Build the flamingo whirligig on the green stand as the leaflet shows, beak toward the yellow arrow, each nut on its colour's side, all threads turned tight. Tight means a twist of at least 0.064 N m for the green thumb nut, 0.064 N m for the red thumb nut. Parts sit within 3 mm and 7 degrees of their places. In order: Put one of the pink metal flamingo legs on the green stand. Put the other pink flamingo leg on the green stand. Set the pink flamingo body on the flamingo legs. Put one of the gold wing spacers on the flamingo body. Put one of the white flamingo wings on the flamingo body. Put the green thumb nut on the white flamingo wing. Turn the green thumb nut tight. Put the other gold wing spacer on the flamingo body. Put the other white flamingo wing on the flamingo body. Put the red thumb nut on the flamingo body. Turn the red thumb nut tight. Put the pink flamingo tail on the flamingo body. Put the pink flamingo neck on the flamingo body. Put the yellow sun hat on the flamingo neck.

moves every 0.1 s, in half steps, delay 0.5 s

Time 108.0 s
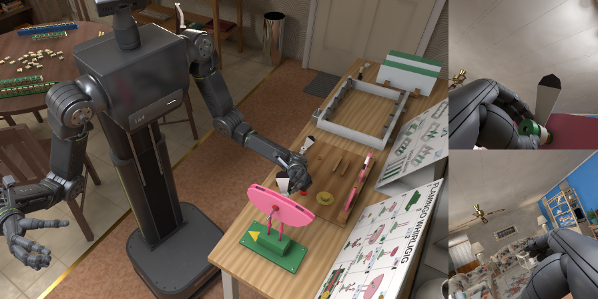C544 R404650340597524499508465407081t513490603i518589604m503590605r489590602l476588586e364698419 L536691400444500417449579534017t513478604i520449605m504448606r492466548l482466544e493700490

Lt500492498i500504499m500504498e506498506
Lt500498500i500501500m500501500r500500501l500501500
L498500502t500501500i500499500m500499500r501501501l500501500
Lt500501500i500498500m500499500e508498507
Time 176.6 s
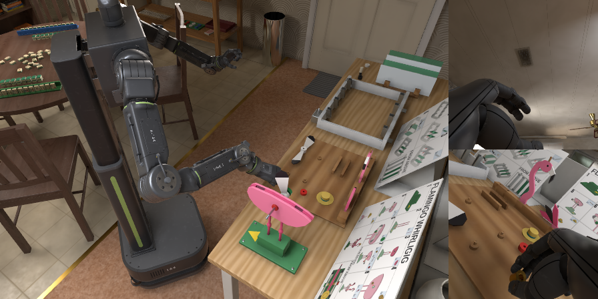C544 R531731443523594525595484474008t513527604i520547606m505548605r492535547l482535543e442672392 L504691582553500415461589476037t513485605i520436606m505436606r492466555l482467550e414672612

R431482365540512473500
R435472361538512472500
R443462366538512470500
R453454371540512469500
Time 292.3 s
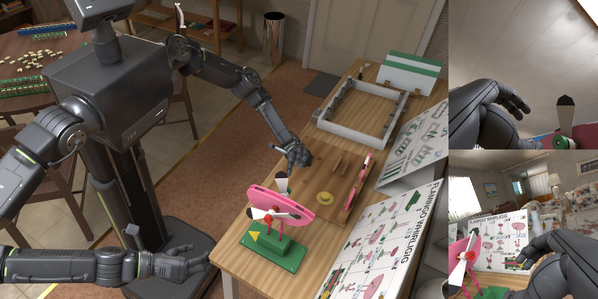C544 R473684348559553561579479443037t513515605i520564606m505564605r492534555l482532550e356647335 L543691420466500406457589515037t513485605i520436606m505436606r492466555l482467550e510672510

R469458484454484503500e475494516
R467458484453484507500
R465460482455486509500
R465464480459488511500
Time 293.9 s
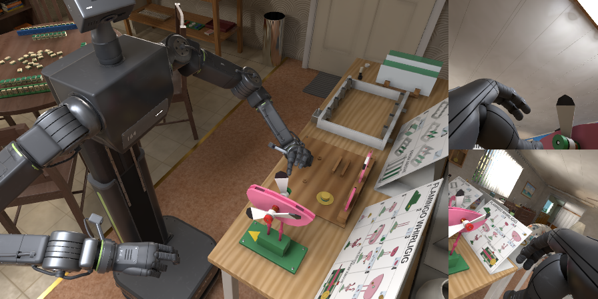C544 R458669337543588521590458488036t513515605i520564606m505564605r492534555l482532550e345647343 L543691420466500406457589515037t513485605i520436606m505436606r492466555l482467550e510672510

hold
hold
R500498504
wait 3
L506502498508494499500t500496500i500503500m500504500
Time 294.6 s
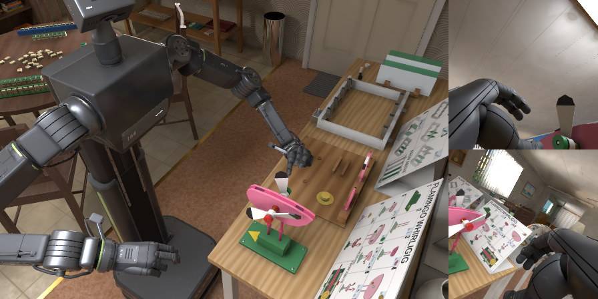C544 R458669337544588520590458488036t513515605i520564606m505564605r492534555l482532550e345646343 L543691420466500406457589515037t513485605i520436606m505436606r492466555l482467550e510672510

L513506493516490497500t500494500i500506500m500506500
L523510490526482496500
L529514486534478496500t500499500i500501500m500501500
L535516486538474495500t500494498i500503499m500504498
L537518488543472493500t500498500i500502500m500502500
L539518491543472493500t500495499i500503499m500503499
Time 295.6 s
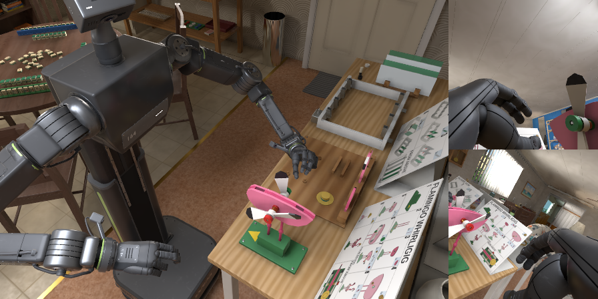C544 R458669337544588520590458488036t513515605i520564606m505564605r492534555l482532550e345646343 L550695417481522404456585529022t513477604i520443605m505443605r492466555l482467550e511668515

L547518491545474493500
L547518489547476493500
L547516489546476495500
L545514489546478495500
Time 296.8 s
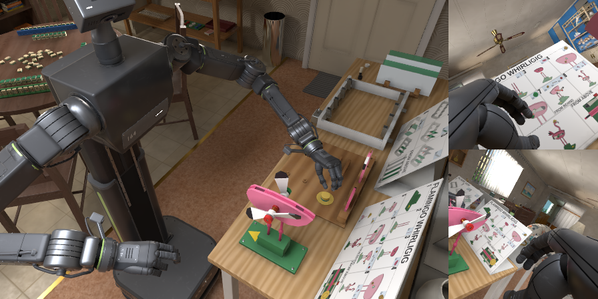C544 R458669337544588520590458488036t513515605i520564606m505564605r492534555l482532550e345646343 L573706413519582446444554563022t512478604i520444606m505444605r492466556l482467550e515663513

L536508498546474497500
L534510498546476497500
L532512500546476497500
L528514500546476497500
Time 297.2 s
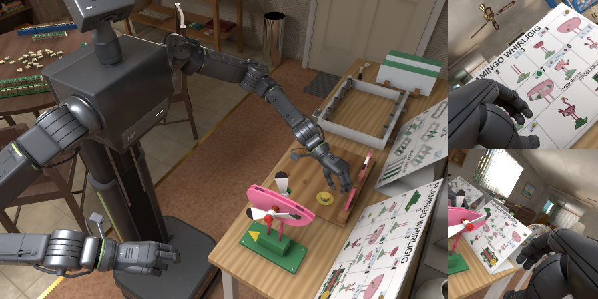C544 R458669337544588520590458488036t513515605i520564606m505564605r492534555l482532550e345646343 L579707412525592471437539567022t512478604i520444606m505444605r492466556l482467550e517663505

L526514502546476497500
L522514503546478499500
L520516505544480499500
L517530513536484500500
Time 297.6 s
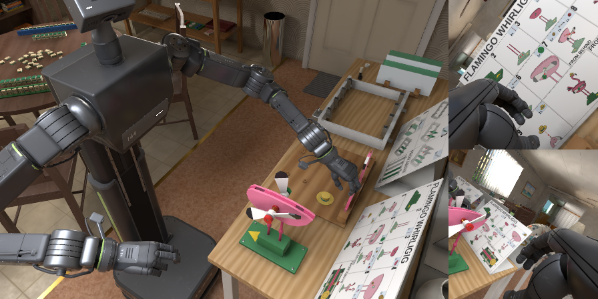C544 R458669337544588520590458488036t513515605i520564606m505564605r492534555l482532550e345646343 L585709413528596498428522566022t512478604i520444606m505444605r492466556l482467550e520662494

L515542519524490500500
L511538519514494501500
hold
hold
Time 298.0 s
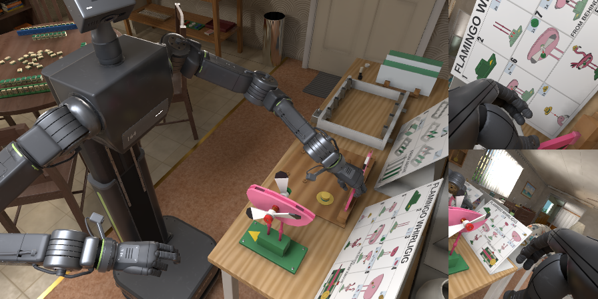C544 R458669337544588520590458488036t513515605i520564606m505564605r492534555l482532550e345646343 L589712414527593526420507560022t512478604i520444606m505444605r492466556l482467550e521660481

hold
hold
hold
hold
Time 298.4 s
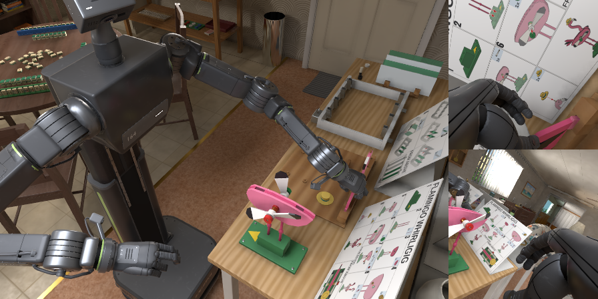C544 R458669337544588520590458488036t513515605i520564606m505564605r492534555l482532550e345646343 L592718416525589537417500556022t512478604i520444606m505444605r492466556l482467550e520661475

L504514506
L507528513
L511540517498500498500
L513540519
L511534517
L507526513
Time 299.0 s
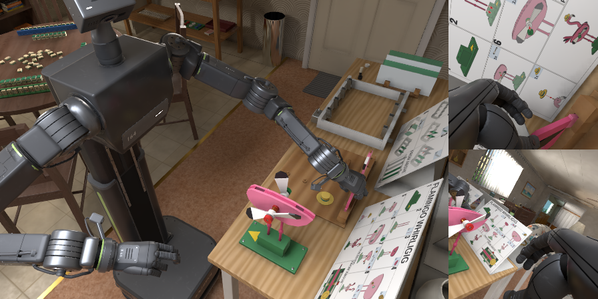C544 R458669337544588520590458488036t513515605i520564606m505564605r492534555l482532550e345646343 L592718416525589537417500556022t512478604i520444606m505444605r492466556l482467550e520661474

hold
L500506506
hold
hold
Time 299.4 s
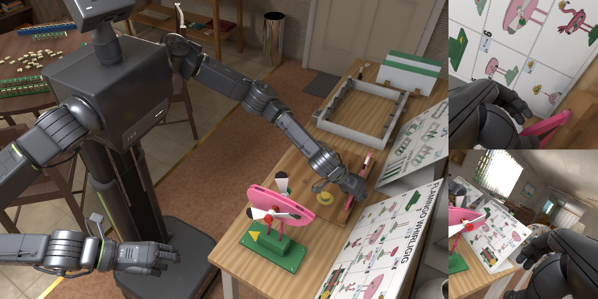C544 R458669337544588520590458488036t513515605i520564606m505564605r492534555l482532550e345646343 L594724419526589537417501556022t512478604i520444606m505444605r492466556l482467550e519663473

hold
Lt501497500i500504500m500503500
Lt501495500i500506500m500505500
Li500506500m500505500
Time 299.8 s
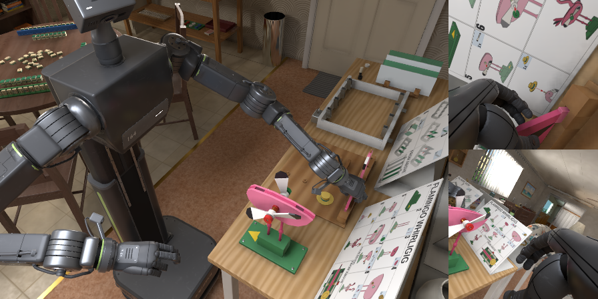C544 R458669337544588520590458488036t513515605i520564606m505564605r492534555l482532550e345646343 L594727419526589537417501556022t512478604i520444606m505444605r492466556l482467550e518663472

Lt500496500i500506500m500505500
Lt500496500i500506500m500505500
Li500506500m500505500
Lt500496500i500506499m500505499
Lt500501500i500502499m500506500
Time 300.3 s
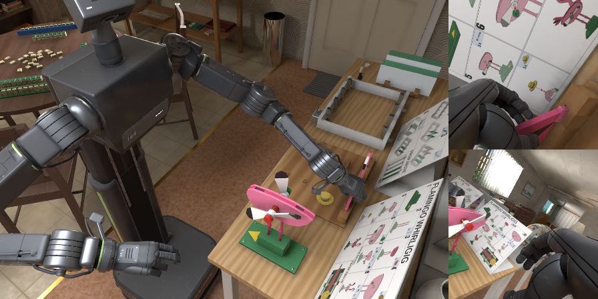C544 R458669337544588520590458488036t513515605i520564606m505564605r492534555l482532550e345646343 L594727420526589537417501556015t513475604i520448606m505447605r492466556l482467550e518663472

Lt500497499i499504499m500501499
Lt501490497i499506498m500502498r500500498l500500498
Lt501485495i498508497m500504497
Lt501485495r500500497l501500498
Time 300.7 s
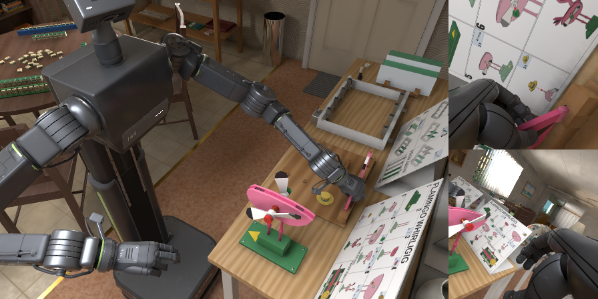C544 R458669337544588520590458488036t513515605i520564606m505564605r492534555l482532550e345646343 L594727420526589537417501556006t513471604i520453606m505452606r492466556l482467550e518663472

Li498508497m499505498l501500498
Li498509497r500500498
Lr500500498l500500498
Lr500500498l500500498
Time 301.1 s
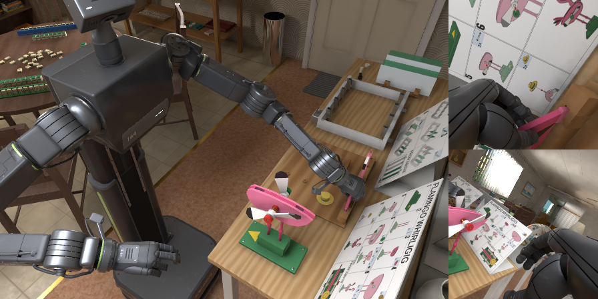C544 R458669337544588520590458488036t513515605i520564606m505564605r492534555l482532550e345646343 L594727420526589537417501556004t513471605i521455606m505454605r492466555l482467549e518663472

hold
Lr500500498l500500498
hold
L498488502r499500498l500499498
L498468502
L500448502
L498432502r500499499l500499499
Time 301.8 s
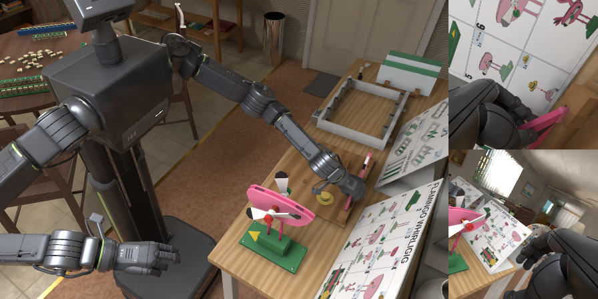C544 R458669337544588520590458488036t513515605i520564606m505564605r492534555l482532550e345646343 L594727420526589537417501556003t513471604i521455606m505455605r492466550l482467545e518663472

L496422498500506502500
L491408487500516502500e522464528
L484402475500528502500e524460528
L474404462500538502500t503486495m500506497r500499499
L467410454500544502500
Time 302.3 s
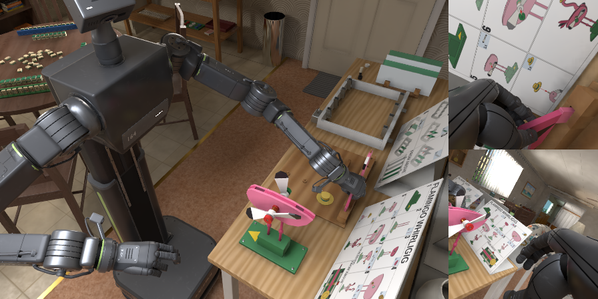C544 R458669337544588520590458488036t513515605i520564606m505564605r492534555l482532550e345646343 L594722419526589537417501556003t513471604i521455606m505455605r491466548l482466543e520662475

L463414451502546500500
L457416447502548500500
L454414445500550498500
L448414440500550498500
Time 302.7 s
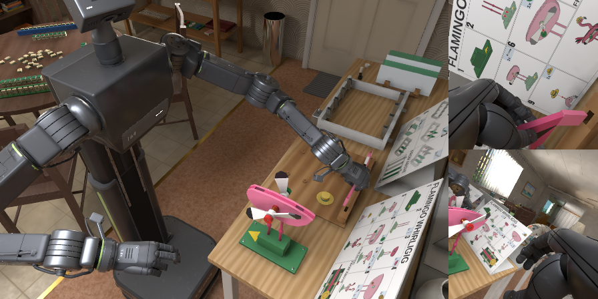C544 R458669337544588520590458488036t513515605i520564606m505564605r492534555l482532550e345646343 L593708417529590534423501563003t512471604i521456606m505454605r492465548l482465543e523656481

L444412436498550498500
L442412432498548498500
L439410428498548498500
L437410426498550498500
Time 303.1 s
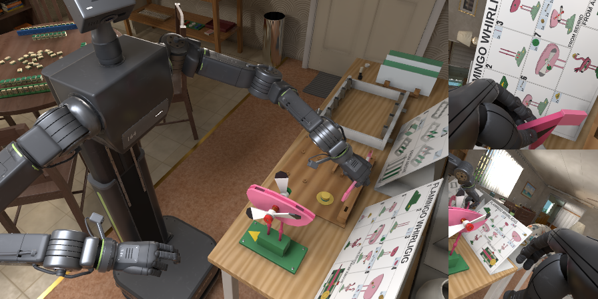C544 R458669337544588520590458488036t513515605i520564606m505564605r492534555l482532550e345646343 L588696409535589528438500579003t513471604i521456606m505454605r492465547l482465543e525652483

L435410425498550498500e506458466
L435412427496550498500
L434416431496548498500
L434424437496548498500
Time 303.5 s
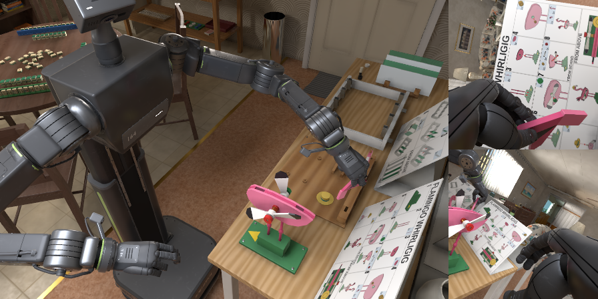C544 R458669337544588520590458488036t513515605i520564606m505564605r492534555l482532550e345646343 L579680397543589516465501594003t513471604i521456606m505454605r492465547l482465543e526647482

L433434447498548498500i497509496r500499500
L433446457498550498500
L434460469500550498500
L435472484502550498500
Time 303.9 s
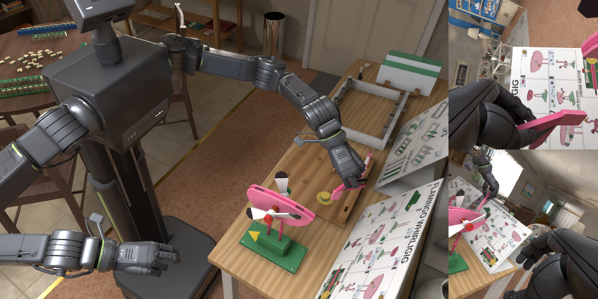C544 R458669337544588520590458488036t513515605i520564606m505564605r492534555l482532550e345647343 L569666385547588502491502600003t513471604i521456606m505454605r492465547l482465543e527640476

L438486496504548498500
L439500506504546496500
L443516514504544496500
L453532517504538496500
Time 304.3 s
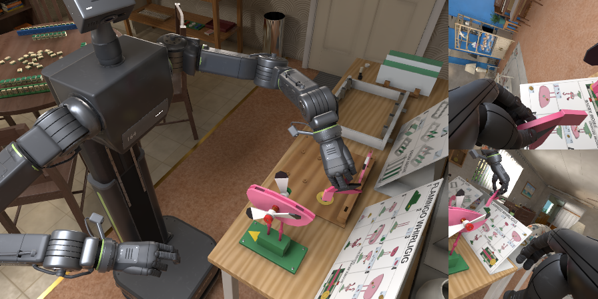C544 R458669337544588520590458488036t513515605i520564606m505564605r492534555l482532550e345647343 L559656375547587489518503598003t513471604i521456606m505454605r492464547l482465543e527637472

L469548514504526498500
L483548509
L494534506
hold
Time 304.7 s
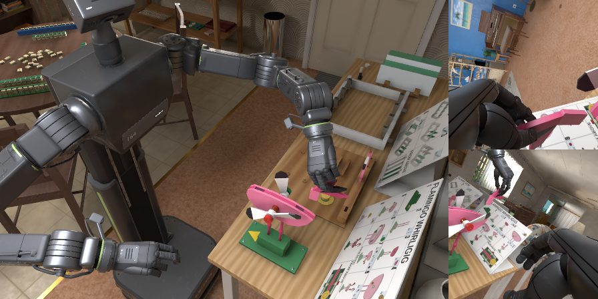C544 R458669337544588520590458488036t513515605i520564606m505564605r492534555l482532550e345647343 L549654373545587478544500590003t513471604i521456606m505454605r492464547l482465543e527638472

hold
hold
hold
hold
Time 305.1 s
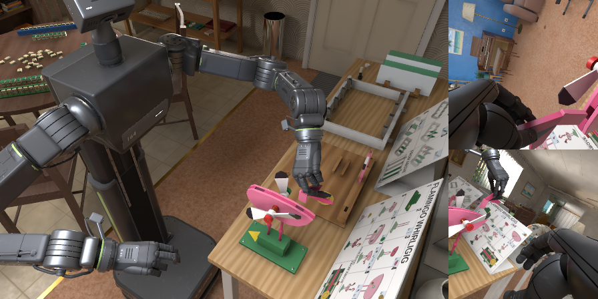C544 R458669337544588520590458488036t513515605i520564606m505564605r492534555l482532550e345646343 L544661375543587474556498583003t513471604i521456606m505454605r492464547l482465543e527642474

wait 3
L500498506490494505500t504486495
L502498506481490509500
L501500508481490509500
hold
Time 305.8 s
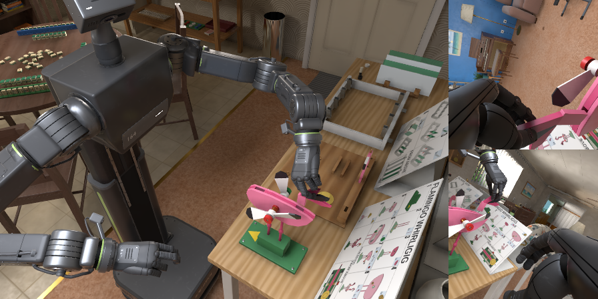C544 R458669337544588520590458488036t513515605i520564606m505564605r492534555l482532550e345647343 L544662375542587474556497583003t513471604i521456606m505454605r492464547l482465543e527642474

L500500504
hold
hold
hold
hold
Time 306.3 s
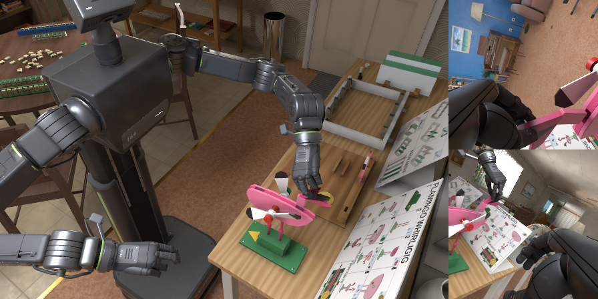C544 R458669337544588520590458488036t513515605i520564606m505564605r492534555l482532550e345647343 L544662375540586469552506585003t513471604i521456606m505454605r492464547l482465543e526645478

L500502504
L502506504
L502508504
L500508504
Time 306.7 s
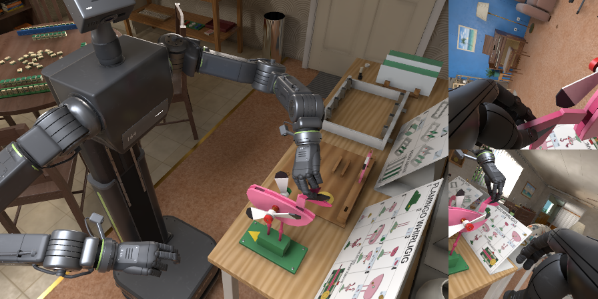C544 R458669337544588520590458488036t513515605i520564606m505564605r492534555l482532550e345646343 L544662375540586468552507585003t513471604i521456606m505454605r492464547l482465543e526645478

L500508504
L498508504
hold
L498504504e502494502
L498506504e502494502
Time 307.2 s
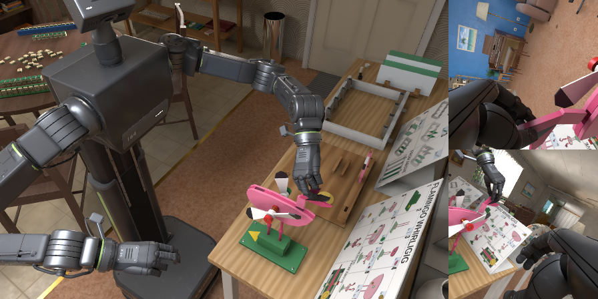C544 R458669337544588520590458488036t513515605i520564606m505564605r492534555l482532550e345646343 L544663375540586468552507585003t513471604i521456606m505454605r492464547l482465543e526646478

L498508504e500500502
L498510504500502500500
L498512502
L498514500502504498500
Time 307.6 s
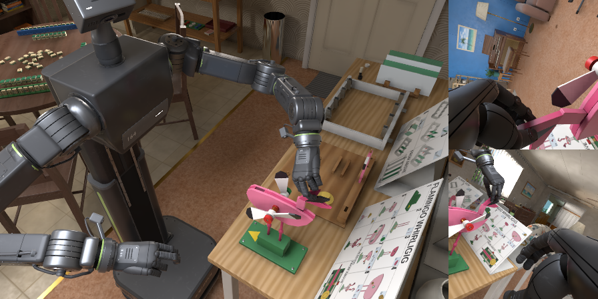C544 R458669337544588520590458488036t513515605i520564606m505564605r492534555l482532550e345647343 L544664375540586468552507585003t513471604i521456606m505454605r492464547l482465543e526646478

L498514500
L498514502
L500514502
L500514504
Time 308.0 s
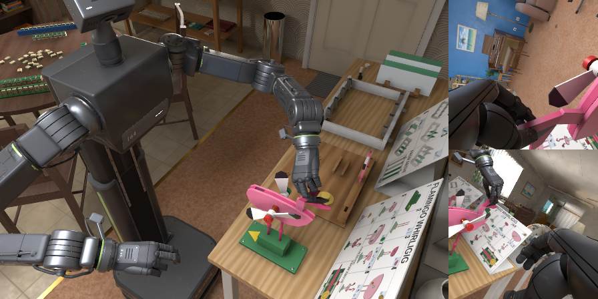C544 R458669337544588520590458488036t513515605i520564606m505564605r492534555l482532550e345646343 L544666375540586468552507585003t513471604i521456606m505454605r492464547l482465543e526646479

L500514504
L500514504
L498514502
L498514502
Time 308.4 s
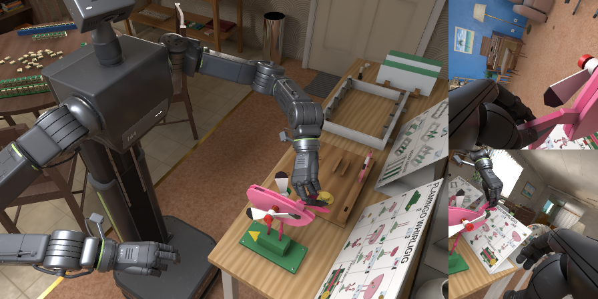C544 R458669337544588520590458488036t513515605i520564606m505564605r492534555l482532550e345646343 L544668375540586469553506584003t513471604i521456606m505454605r492464547l482465543e526647478

L498510502
L500506504
hold
hold
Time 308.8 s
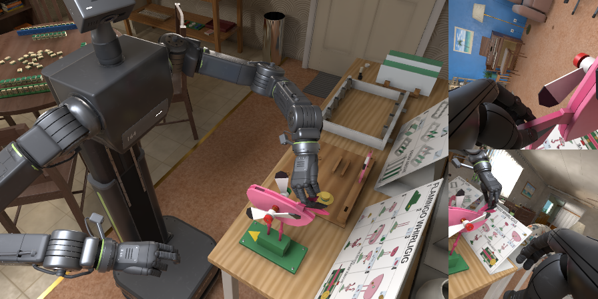C544 R458669337544588520590458488036t513515605i520564606m505564605r492534555l482532550e345646343 L544671375540586468553506584003t513471604i521456606m505454605r492464547l482465543e526648478

hold
Lt502487496m500505498
Lt501494499i499504499m500502499
Lt500501500i500499500m500499500
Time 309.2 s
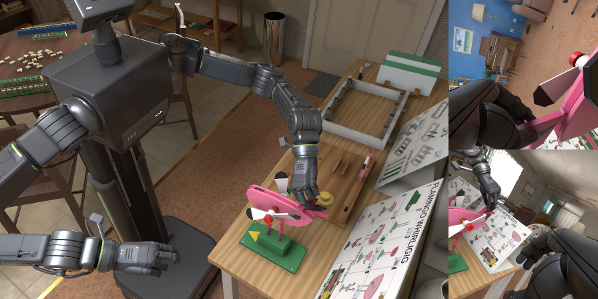C544 R458669337544588520590458488036t513515605i520564606m505564605r492534555l482532550e345646343 L544673375540586469553506584003t513471604i521456606m505454605r492464547l482465543e525649478

hold
Lt501501500i500498500m500498500
Lt501502500i500498500m500498500
Lt501504500i500496500m500496500
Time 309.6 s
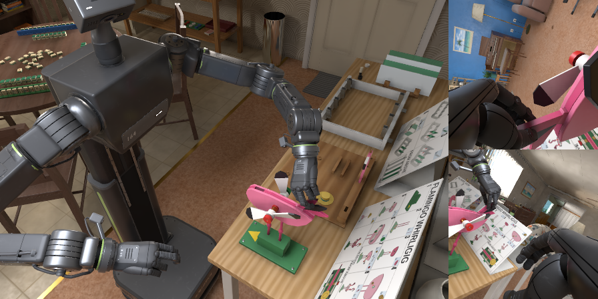C544 R458669337544588520590458488036t513515605i520564606m505564605r492534555l482532550e345646343 L544673375540586469553506584004t513471605i521455606m505454605r492464547l482465543e525649478

Lt500508500i499489500m500491500r500501504l500501503
Lt499505500i499491500r500501503
Lt499502500m500495500r500502506l500502505
Lr500500503l500501503
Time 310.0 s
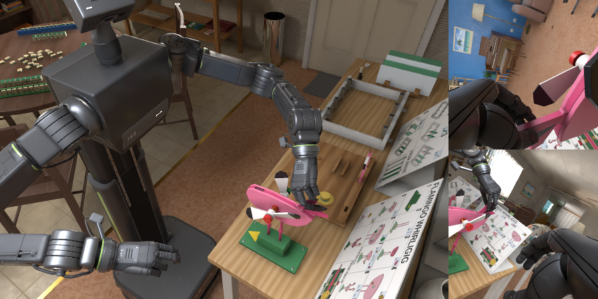C544 R458669337544588520590458488036t513515605i520564606m505564605r492534555l482532550e345646343 L544673375540586469553506584008t513473605i521453606m505452605r492464547l482465543e525649478

Lr500500503l500500502
Lr500500502l501500501
Ll501500501
Ll500500501
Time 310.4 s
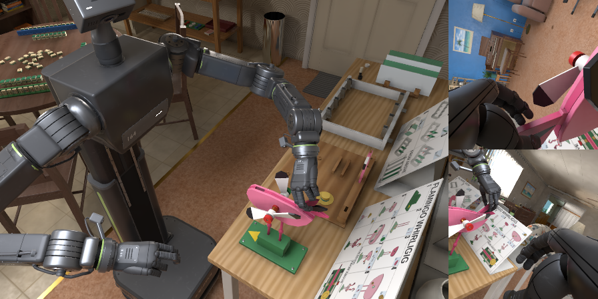C544 R458669337544588520590458488036t513515605i520564606m505564605r492534555l482532550e345646343 L544673375540586469553506584023t513479605i520444606m505444605r492465551l482466546e525649478

L491482509r500500501l500500501
L483462517l500500501
L490436531500490500500
L507422545500478502500
L531424552498466504500
L548436557498456504500
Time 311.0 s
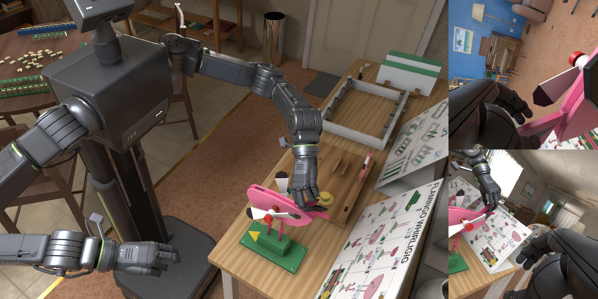C544 R458669337544588520590458488036t513515605i520564606m505564605r492534555l482532550e345646343 L544673375540586469553506584022t513478605i520443606m505444605r492466554l482467549e525649479

L560460558498452504500
L568480559500450502500
L572504561502450502500
L576520561502450500500
